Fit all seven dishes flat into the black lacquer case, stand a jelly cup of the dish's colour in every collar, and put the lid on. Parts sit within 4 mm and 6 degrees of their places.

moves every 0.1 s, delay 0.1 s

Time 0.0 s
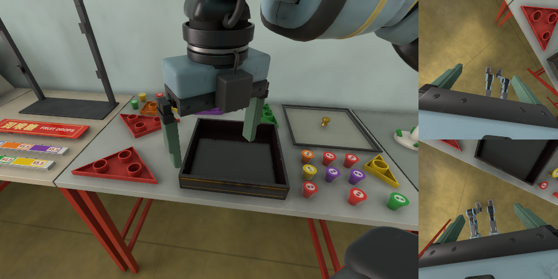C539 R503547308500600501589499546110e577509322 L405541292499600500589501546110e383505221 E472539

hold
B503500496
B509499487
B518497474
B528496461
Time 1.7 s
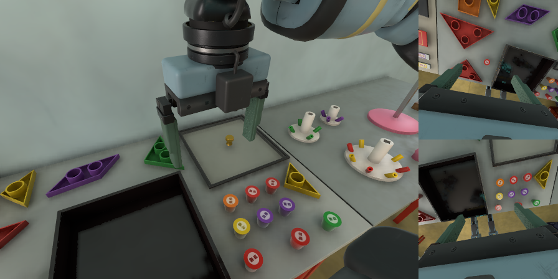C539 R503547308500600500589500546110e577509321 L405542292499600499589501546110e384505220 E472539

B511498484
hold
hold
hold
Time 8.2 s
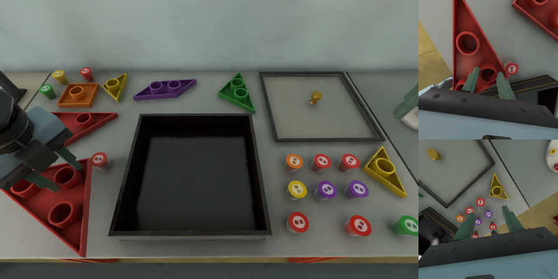C555 R588562306501600500590499456060e639525251 L436586295500600501556500583039e366525263 E500555

L553489511500533500500e540482543
L552492510499533500500e544487540
L551493510500533500500e545492536
L550497510500532499500e544495531
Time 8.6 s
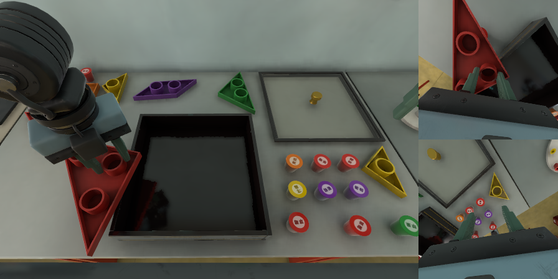C555 R588562306501600500590499456060e639525251 L461581300499600500592501540039e389517287 E500555

L546500509500529499500
L533505507500522500500
L520508504500514500500
L509508502
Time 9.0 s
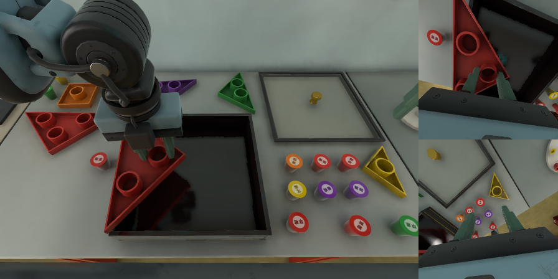C555 R588562306501600500590499456060e639525251 L478583303499600500600501502039e403518295 E500555

L502506501
L499504500500500500500
L499503500
hold
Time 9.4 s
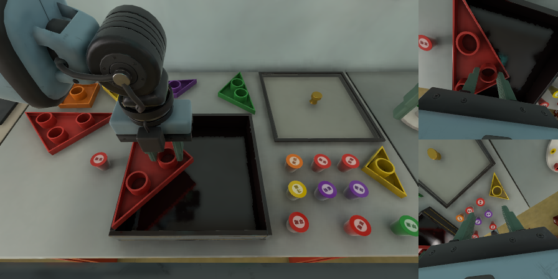C555 R588562306501600500590499456060e639525251 L479585304500600500600500499039e404519296 E500555

hold
hold
hold
L499501501500501500500
L499510502
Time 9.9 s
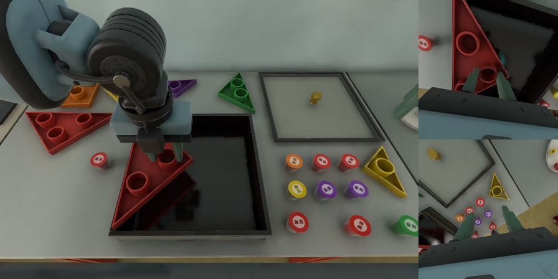C555 R588562306501600500590499456060e639525251 L479586304500600500600500498039e404519296 E500555

L500519501
L500524500
L500523500
L499517499
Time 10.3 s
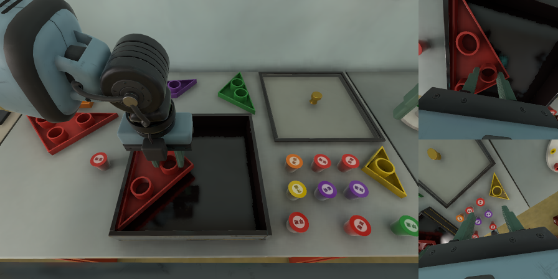C555 R588562306501600500590499456060e639525251 L479595304500600500600500498039e404525297 E500555

L499509499e499500500
L499505499e500499500
L499503500
hold
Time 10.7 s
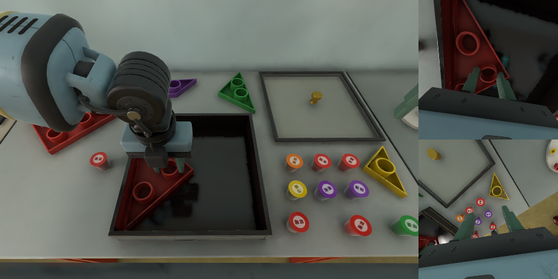C555 R588562306501600500590499456060e639525251 L479598304500600500600500498039e404525297 E500555

hold
L500500500
hold
L500501500500500500510
L500501500500500500507
hold
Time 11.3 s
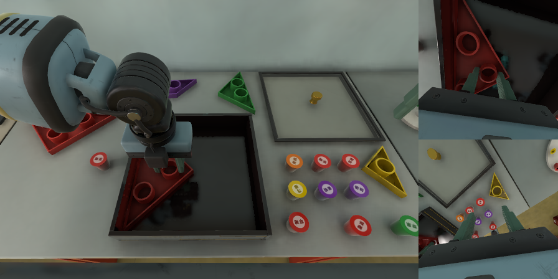C555 R588562306501600500590499456060e639525251 L479598304500600500600500498049e404526297 E500555

hold
L500498500
L500491500
L498483501500499500500
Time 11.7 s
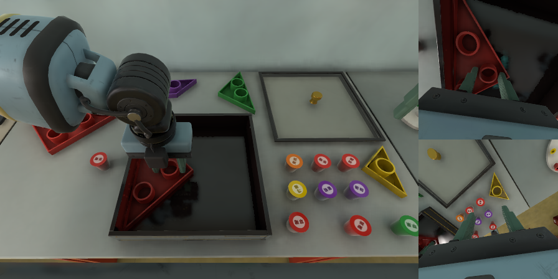C555 R588562306501600500590499456060e639525251 L479598304500600500600500498046e404525297 E500555

L486476504500496500500
L472473509500492500509
L460478513500488500500e466490478
L453487516500486500500e464495475
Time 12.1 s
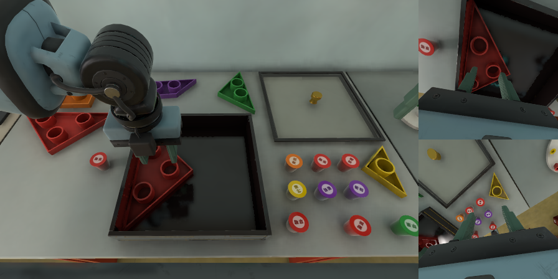C555 R588562306501600500590499456060e639525251 L471587307500600500600500507055e394520291 E500555

L450494517500485501500e464501474
L449499517500485501500e467505474
L450501517500485500500
L450503517500485500500
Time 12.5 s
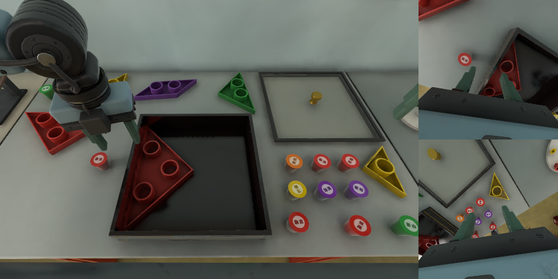C555 R588562306501600500590499456060e639525251 L449585314500600500596500529055e379522279 E500555

L450505517500485501500
L450507517501485501500
L450508517501485500500e483507479
L451509517500485500500e486504481
